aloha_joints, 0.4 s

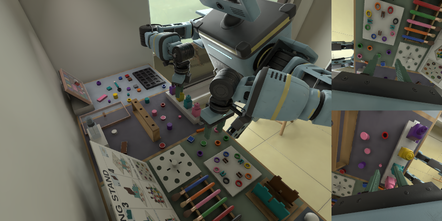R joints 122 13 -86 114 91 -97 150, 382 1 138, 4 -4 -100, -75 -66 0, 39. L joints 151 66 -112 126 -77 88 -27, 410 303 172, 0 0 -100, 100 10 0, 48. Torso joints 345. Base. Camera 728 602 666, -30 -67 -68, -90 43 -3
[2.633, 1.156, -1.952, 2.197, -1.351, 1.531, -0.478, 0.44, 2.133, 0.221, -1.496, 1.990, 1.590, -1.687, 2.624, 0.36, 0.345, 0.000, 0.000, 0.000]

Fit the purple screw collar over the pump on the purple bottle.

[2.633, 1.156, -1.952, 2.197, -1.351, 1.531, -0.478, 0.44, 2.116, 0.486, -1.532, 2.009, 1.478, -1.694, 2.239, 0.36, 0.345, 0.000, 0.000, 0.000]
